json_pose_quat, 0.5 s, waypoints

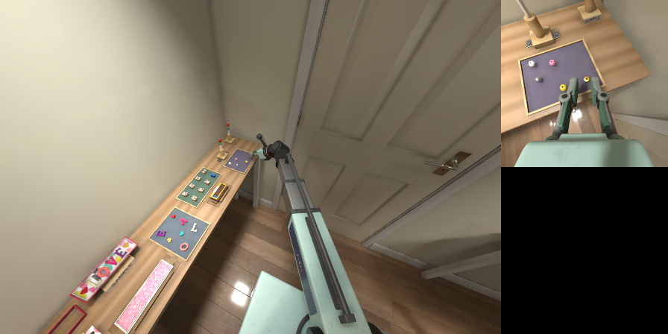R 706 496 875, 25 74 -63, 94 -33 -1, 21. Camera 27 203 1569, 61 28 -74, 42 -91 0
{"arm": {"position": [0.706, 0.496, 0.875], "rotation": [0.252, -0.738, -0.520, -0.350], "gripper": 0.021}}

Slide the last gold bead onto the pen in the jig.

{"arm": {"position": [0.719, 0.522, 0.844], "rotation": [0.245, -0.741, -0.519, -0.349]}}
